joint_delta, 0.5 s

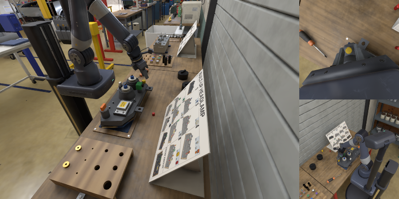R joints 2 22 114 27 32 -66, 433 44 990, 25 24 -94, 68 -73 -1, 33. Torso joints 561. Base. Camera 649 -701 1417, -20 76 -63, 97 23 -3

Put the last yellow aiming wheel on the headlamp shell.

R495640263392596660504 B500500500
